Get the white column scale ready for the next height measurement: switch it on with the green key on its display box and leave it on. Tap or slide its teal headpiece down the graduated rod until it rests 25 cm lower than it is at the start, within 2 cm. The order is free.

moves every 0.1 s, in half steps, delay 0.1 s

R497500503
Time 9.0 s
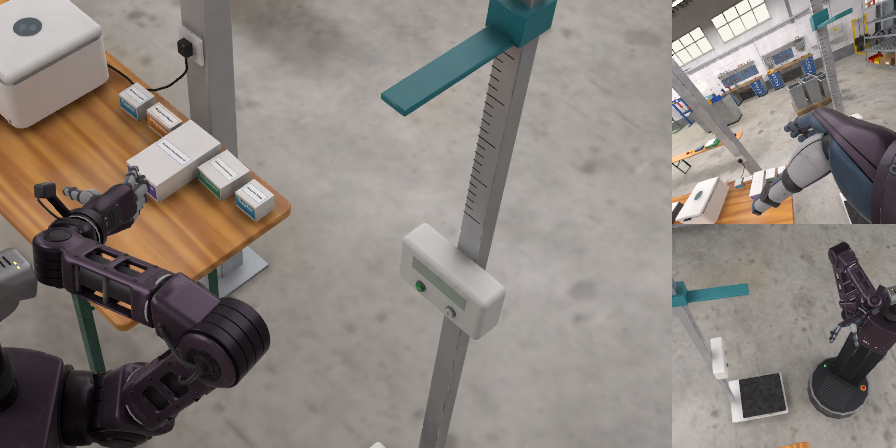C552 R427810511464544582592502539081t513490603i518589604m503590605r489590602l476588586e477789430

Rt506503501i500503499m500501500
Rt531522501i501508497m500508499r500503499
Rt549548489i503521488m500521494r499511496l498504498
R497500500t544570472i504527481m500528489r497524487l495508494
Rt512577460i504524481m500526486r496526483l492513488
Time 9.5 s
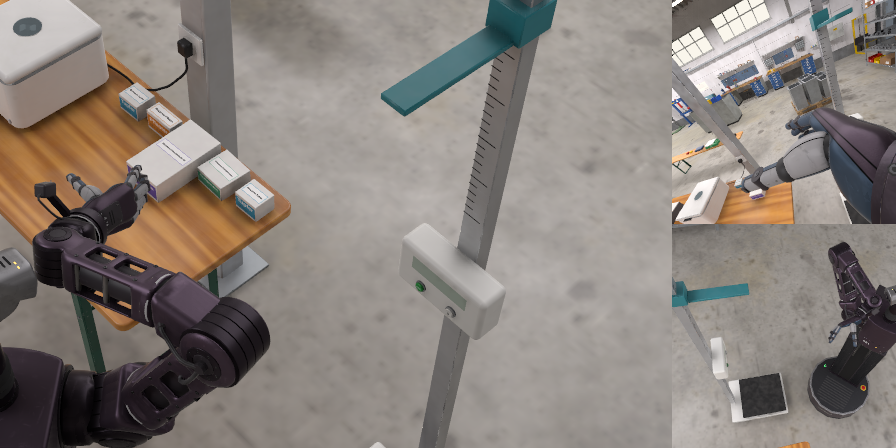C552 R427810511464544582592502539078t541507604i519597601m503598604r489593601l476588585e477789430

Rt490556468i502514486m500519486r497519486l492512488
Rt482530482i501503497m500508493r499507493l495507493
Rt489509497i499497503m500501499
Rt495496504i494478517m500481512r500490508l499499501
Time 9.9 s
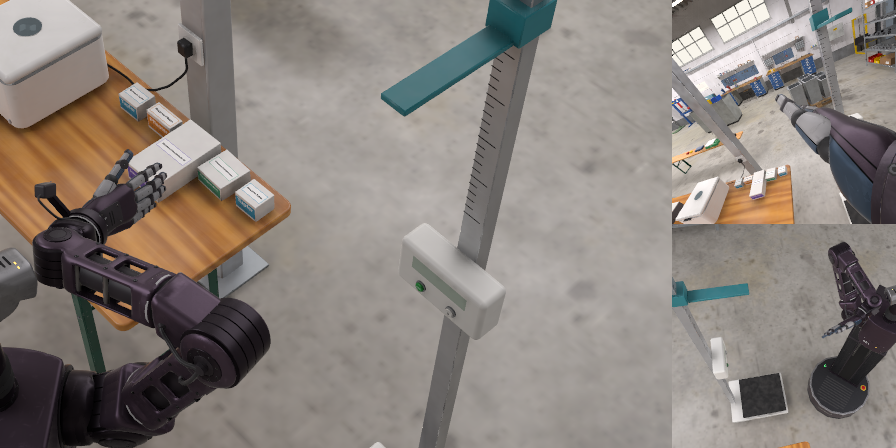C552 R427810511464544582592502539027t554582565i522619584m503626589r486619585l468599576e477789430

Rt493483510i492450524m500437512r502456516l501481510
Rt484471509i494432518m501419486r504424497l508448505
Rt473464501i497445507m502433465r506427465l513436481
Rt471463496i500468498r505457456l511454464
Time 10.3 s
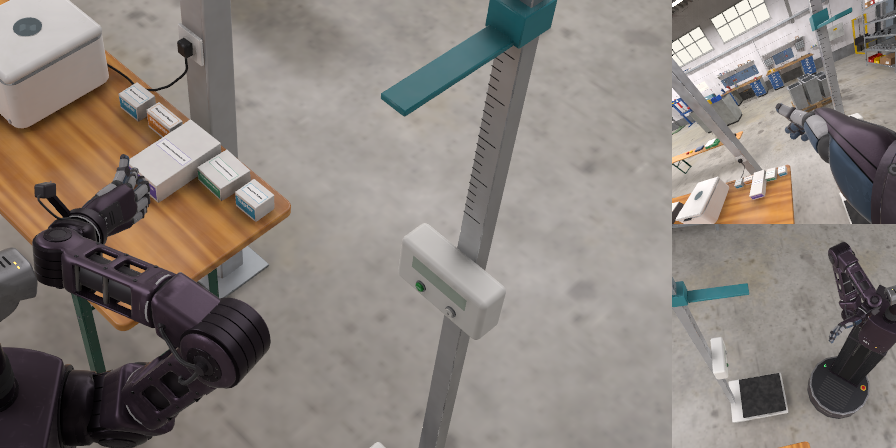C552 R427810511464544582592502539000t547575572i514576607m503568602r487576601l470579587e477789430

Rt475462495i500487498l507482470
Rt479464494i500493498l503498487
Rt480465492i499495499m500499498r500500497l501500495
R503498503499500498500t481465492m500499498
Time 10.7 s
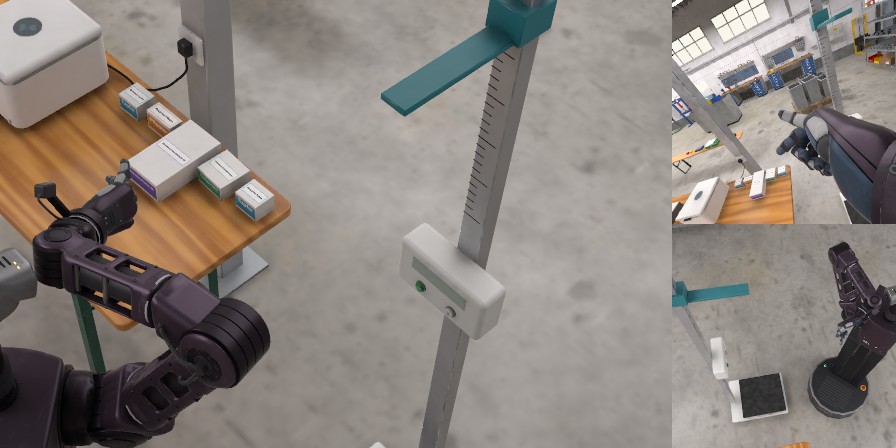C552 R427810511464544582592502539000t542574576i513551607m505537567r492533557l481532554e477789430

R511494504499500496500i498497499m500500496
R526484506498502491500i499494498
R545474509497502487500t495488498e521518485
R561462513494502481500t497495498e522522476
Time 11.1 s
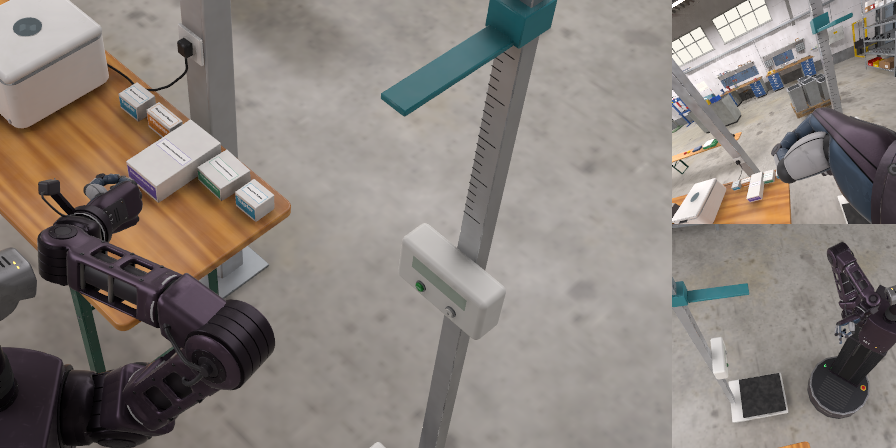C552 R430809511466546582592500539000t524542568i513546606m505537563r492534556l482532550e479790430

R575454514492502478500t497497499i499498499e518522472
R585448516492504475500i499498499e517520477
R588444517493504474500t498500500e511514480
R588446517492504472500i499500500e511512488
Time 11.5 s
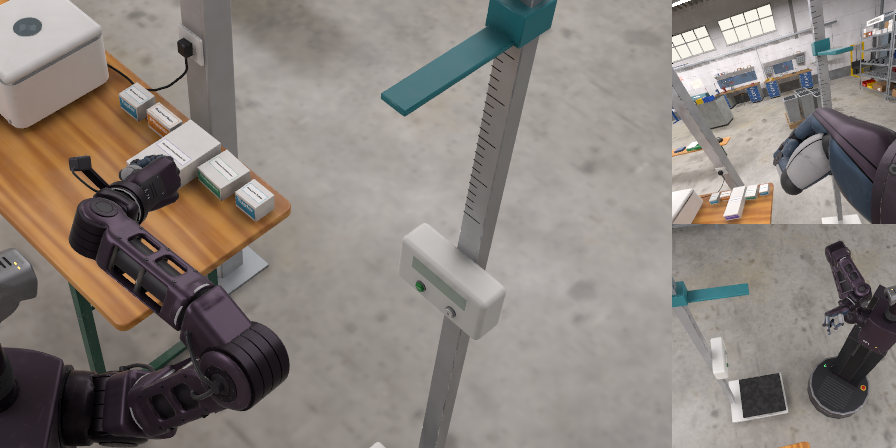C552 R446800514474555580592488538000t520537567i514541605m505537563r492534556l482532550e483795425

R588446517492504472500t499500500
R588446517492504472500t499500500
R588448520492504475500t499500500i500499500e498498501
R589450518493504474500t499500500e494494502
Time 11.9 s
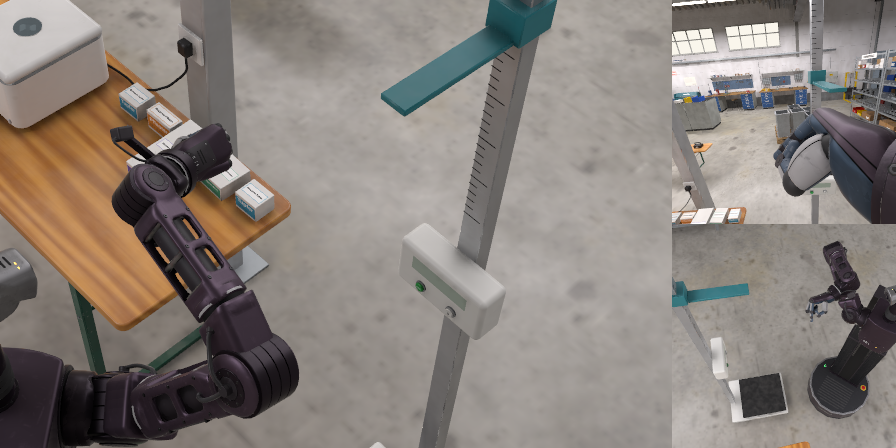C552 R466789517487563576589473538000t519537567i514541605m505537563r492534556l482532550e486797424

R587450515492504472500e502498511
R590452515492504472500
R594456520493504474500
R595460521493504474500
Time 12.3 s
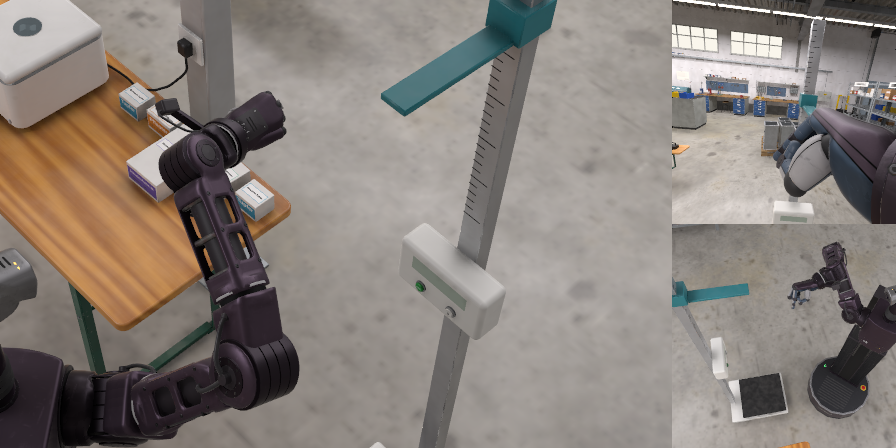C552 R486779520500569572583460538000t518537567i514540605m505537563r492534556l482532550e486796427

R594464520492504472500
R595468519492504472500e516508537
R595476519493504474500e520510538
R596486520493504474500e518512537
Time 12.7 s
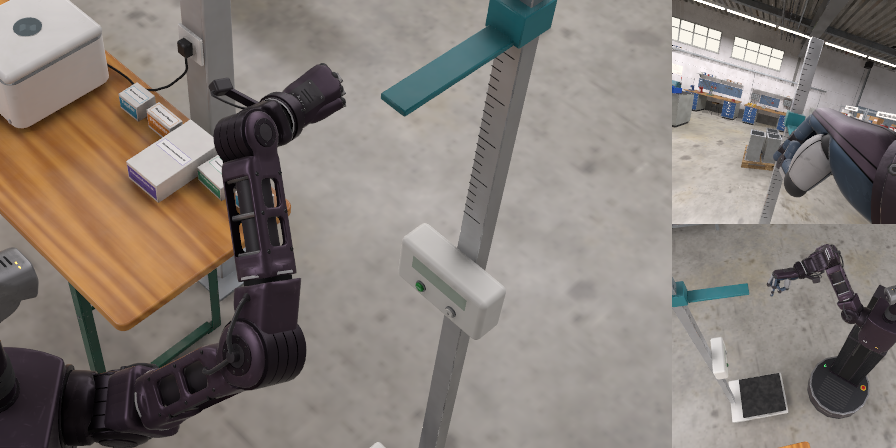C552 R507771524515572568575447539000t518537567i514540605m505537563r492534556l482532550e488797433

R592494521493504474500
R581502518495504478500
R564508513497502481500
R543510510498502486500
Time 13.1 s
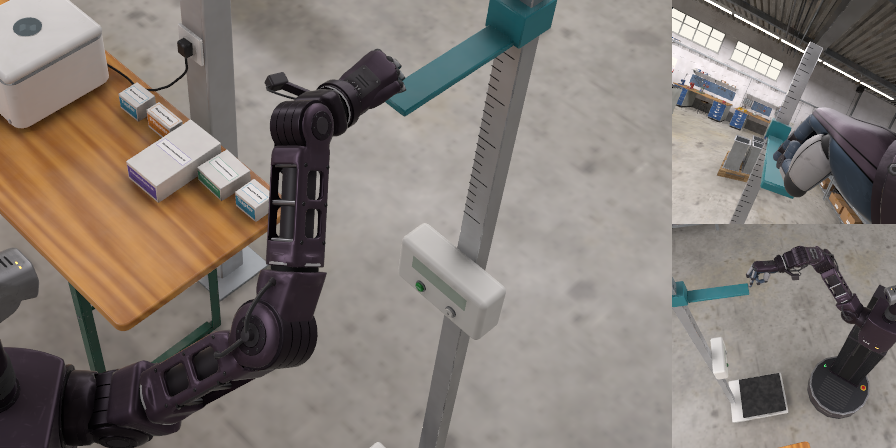C552 R527770527529572563567438541000t518537567i514540605m505537563r492534556l482532550e491799440

R526508506498502491500
R511504504499502496500
hold
hold
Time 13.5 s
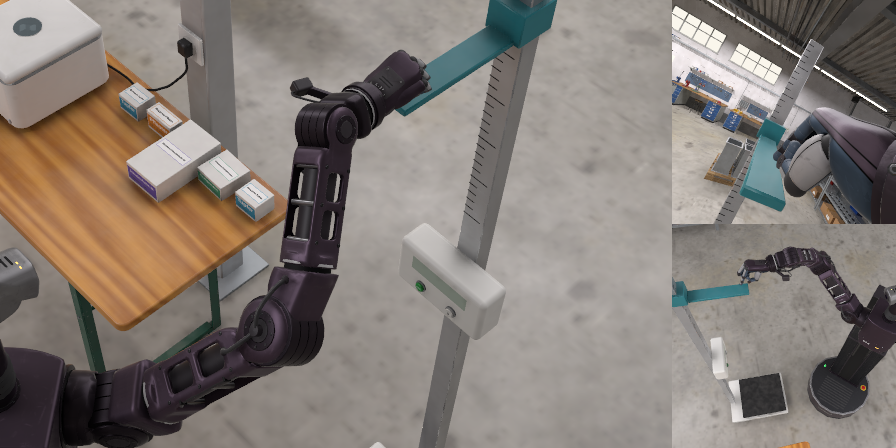C552 R535772529534571562563434541000t518537567i514540605m505537563r492534556l482532550e493801442

hold
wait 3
R493498501
hold
hold
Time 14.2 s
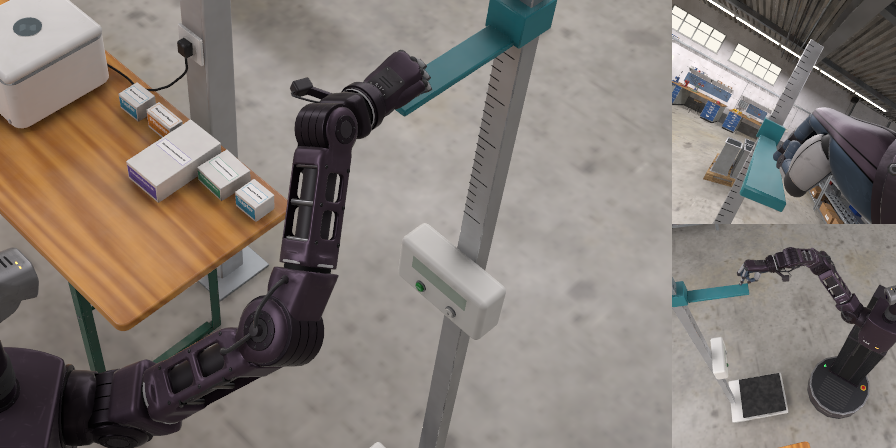C552 R535772529535571562563434541000t518537567i514540605m505537563r492534556l482532550e493801442

hold
hold
R497504500
R496512501e504516502
R496522501e503528503
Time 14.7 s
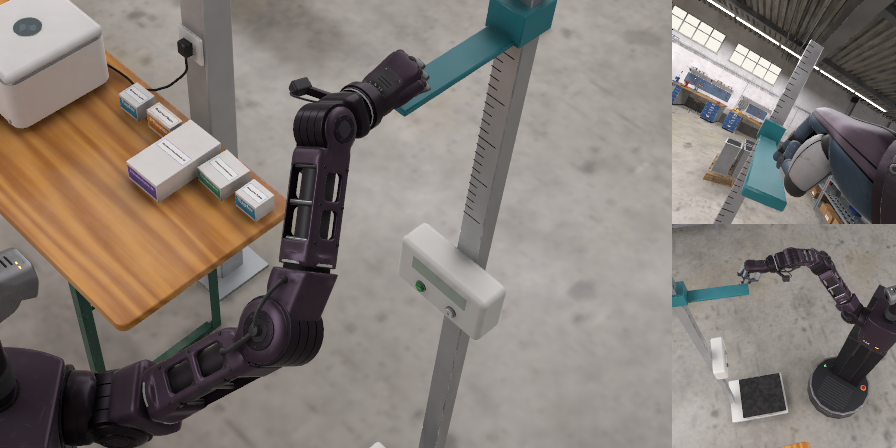C552 R534772529535571562563434541000t518537567i514540605m505537563r492534556l482532550e493801442

R496532501e500536503
R497538500e500540500
R497546500e503546497
R496554501e508552493
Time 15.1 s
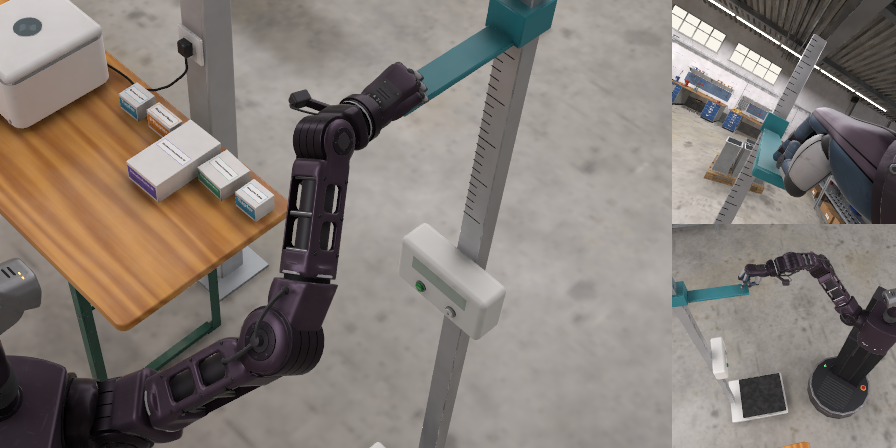C552 R534778529535571562563434541000t518537567i514540605m505537563r492534556l482532550e493807442

R498554501e507550496
R500548503e504546499
R497542503i500498499e501542502
R497542503e501542502
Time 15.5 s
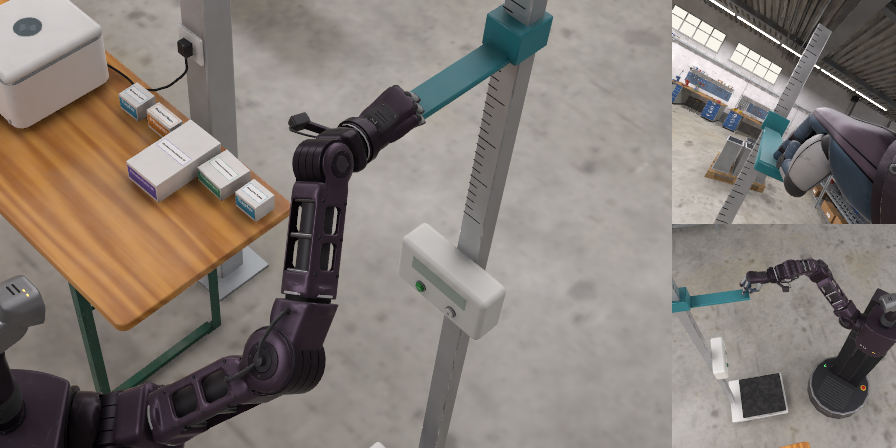C552 R534790529535571562563433541000t518537567i514541605m505537563r492534556l482532550e494819441

R498540501i500498499e500542503
R498544501e501544502
R497546503i501496499e502546499
R498544501e502544499
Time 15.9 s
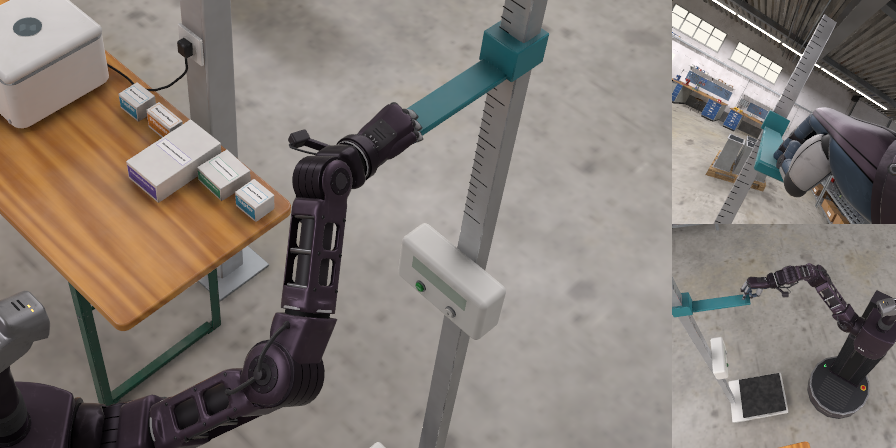C552 R534797529535571562562434541000t518537567i514542605m505537563r492534556l482532550e494826441

R498542501i501495498e501542502
R497540503i500497499e501542502
R497540503e501542502
R496540501i500496499e500542500
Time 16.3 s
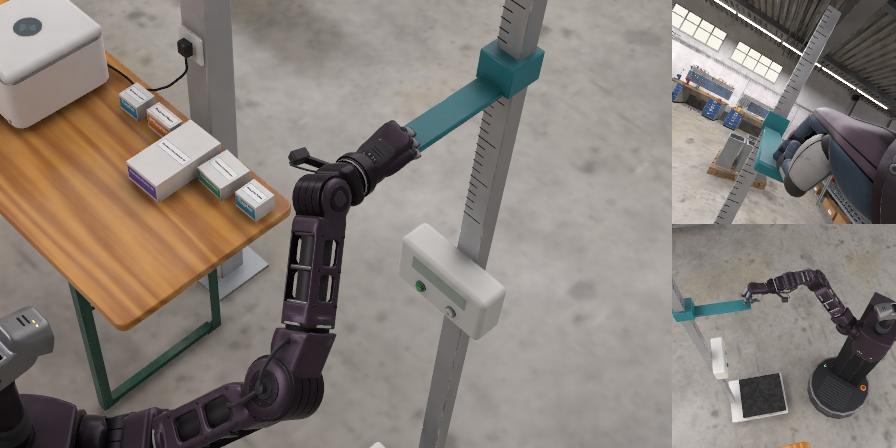C552 R534806529535571562563434541000t518537567i515540605m505537563r492534556l482532550e494834441

R497544500i500497499e502544499
R498544501e502544499
R498542501e501542502
R497542503e501542502
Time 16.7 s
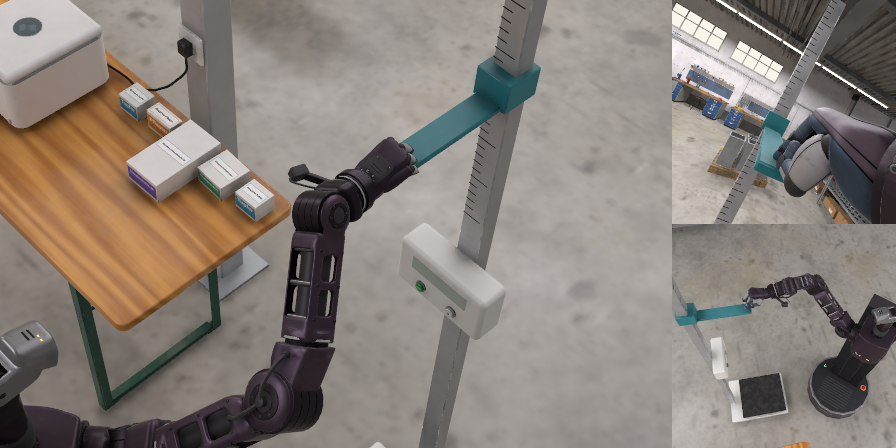C552 R534815529535571562563434541000t518537567i514540605m505537563r492534556l482532550e494843441

R496540501e501542502
R498542501e501542502
R498544501e503544500
R497544503e503544500
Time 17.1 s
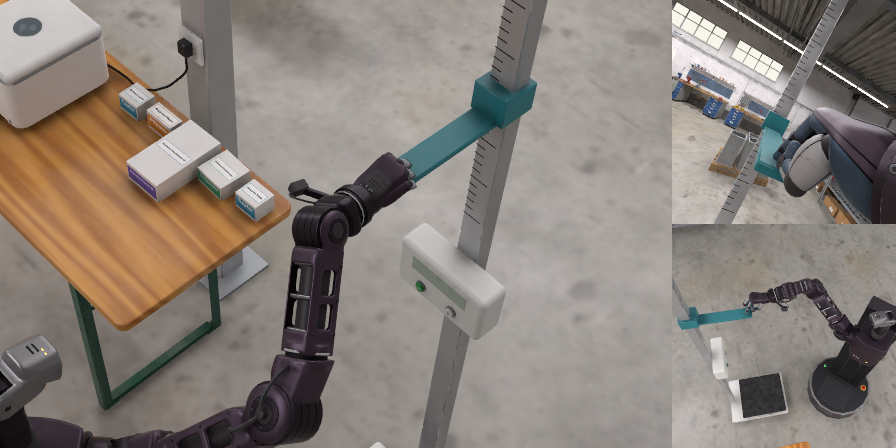C552 R534823529535571562563434541000t518537567i514540605m505537563r492534556l482532550e494851441

R496538501e501540502
R497538500e500540500
R498542501e500542500
R497544503e501544502
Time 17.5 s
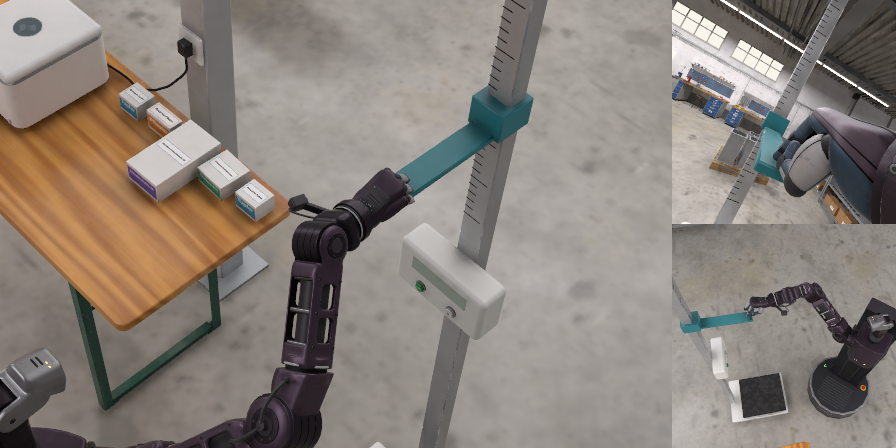C552 R534831529535571562563434541000t518537567i514540605m505537563r492534556l482532550e494860441

R497538503e500542503
R498530501e497536505
R497522500e497528505
R496512501e497516503
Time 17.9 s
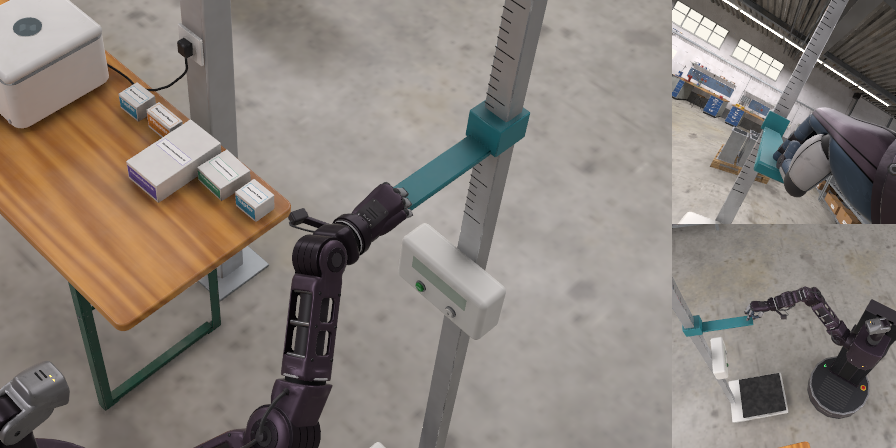C552 R535839529535571562563434541000t518537567i514540605m505537563r492534556l482532550e493868442

hold
hold
R490498495499498498500
R482496489500498497500
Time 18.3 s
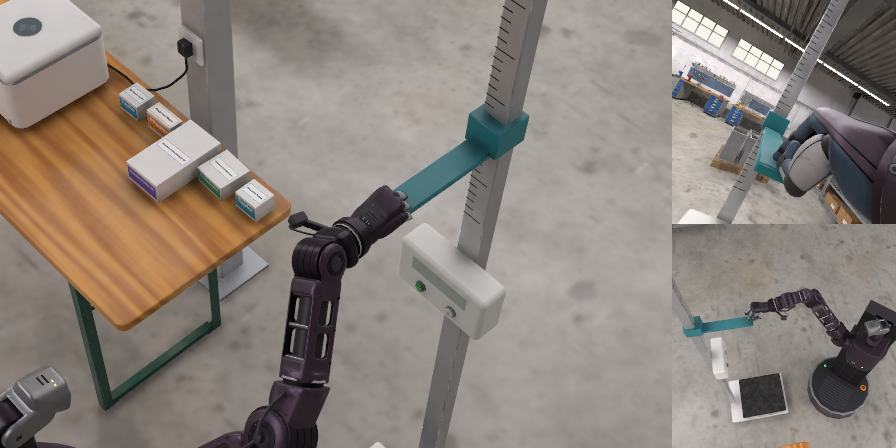C552 R534840529535571562563434541000t518537567i514540605m505537563r492534556l482532550e493869442

R469496476499496493500
R459502467498492489500i500499500
R454522465497490484500i500501500
R458548470496488483500
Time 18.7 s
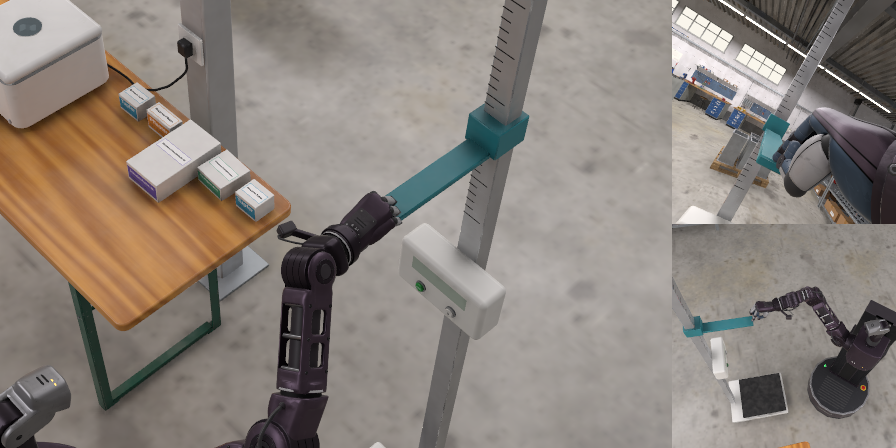C552 R529840524536569562558431544000t518537567i515538604m505537563r492534556l482532550e494871437

R471580485493486480500
R487602503493484477500
R501612520493482474500i499502501e562616502
R510612531493482474500
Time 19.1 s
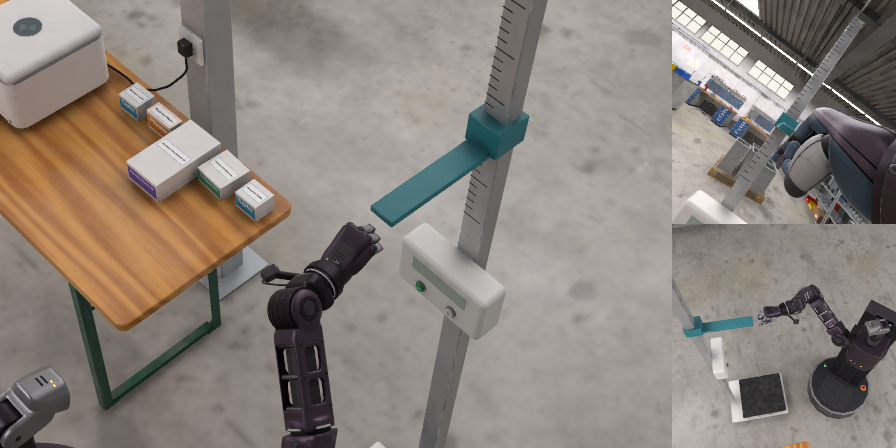C552 R524854520541565564542425550000t518537567i515538604m505537563r492534556l482532550e502885428

R517608538492482475500i500501501
R519602544492482475500i500501500e519572497
R523600546493482474500i500501500
R531602542493484474500
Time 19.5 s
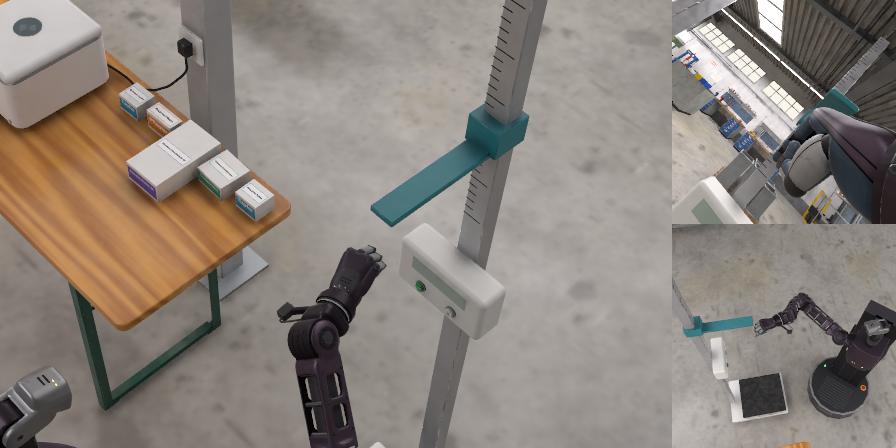C552 R527877528544560567520421558000t518537567i515539604m505537563r492534556l482532550e511907430

R535604544493482474500
R538602547493482474500
R539598548493484474500
R539598551493484474500
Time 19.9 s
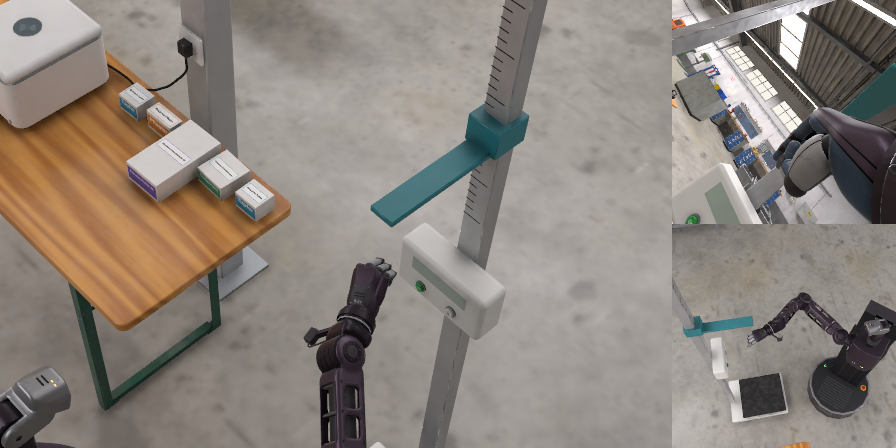C552 R535898537546554570497422562000t518537567i515540604m505537563r492534556l482532550e511911428

R541596551493482474500
R541594551493482474500
R540588550495484475500
R538580547495486478500
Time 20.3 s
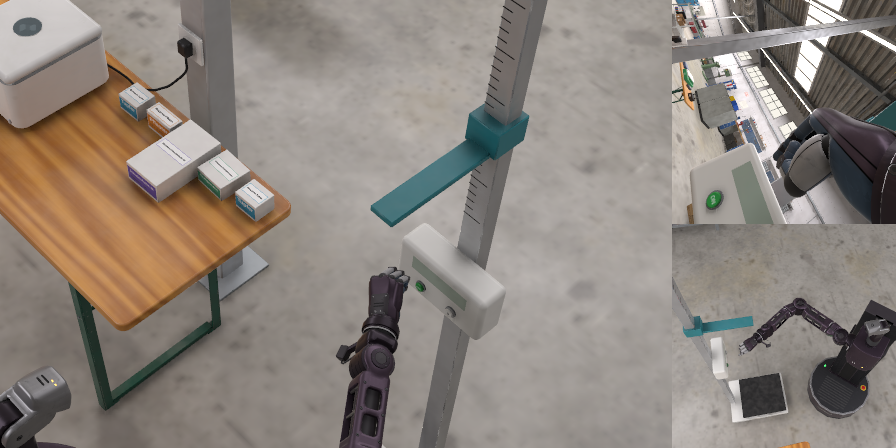C552 R544918548547548574475427564000t518537567i515540604m505537563r492534556l482532550e513918436

R534568539497492487500
R526554530
R517534520
R509520511
